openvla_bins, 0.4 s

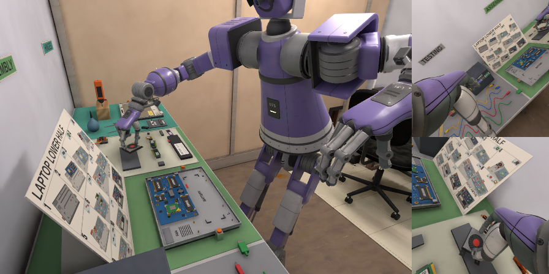R -304 27 1001, 1 90 43, -60 35 -72, 24, tips 15 22 124, 16 77 125, 7 45 63, -10 43 56. L 238 46 396, 1 90 43, 98 -9 17, 96, tips 15 12 123, 21 -106 124, 4 -106 125, -13 -107 122. Base. Camera 528, -1 -90 -43

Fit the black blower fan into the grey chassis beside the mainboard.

176 151 77 126 149 135 25 128 128 128 128 128 128 128 128 128 128 128 128 128 128 128 128 128 128 255 128 128 128 128 128 128 128 128 128 128 128 128 128 128 128
